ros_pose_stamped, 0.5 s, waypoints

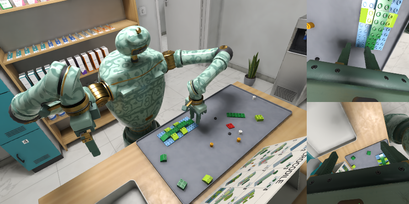R 440 -365 1152, -1 -1 -100, -96 29 0, 110. L 430 124 875, 0 -1 -100, -99 15 0, 35. Base. Camera 855 -390 1542, -66 42 -62, 61 78 -13
right_pose: {position: {x: 0.4398, y: -0.3647, z: 1.1519}, orientation: {x: 0.595, y: -0.804, z: 0.001, w: 0.005}}
right_gripper: {position: 0.1100}
left_pose: {position: {x: 0.4296, y: 0.1245, z: 0.8749}, orientation: {x: 0.652, y: -0.758, z: 0.002, w: 0.003}}
left_gripper: {position: 0.0346}
base: {forward: 0.0000, left: 0.0000, turn_left: 0.000}

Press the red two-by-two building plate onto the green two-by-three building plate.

right_pose: {position: {x: 0.4397, y: -0.3649, z: 1.1518}, orientation: {x: 0.595, y: -0.804, z: 0.001, w: 0.005}}
left_pose: {position: {x: 0.5467, y: 0.2545, z: 0.8559}, orientation: {x: 0.566, y: -0.824, z: 0.000, w: 0.005}}
left_gripper: {position: 0.0306}
base: {forward: 0.0000, left: -0.0001, turn_left: 0.000}
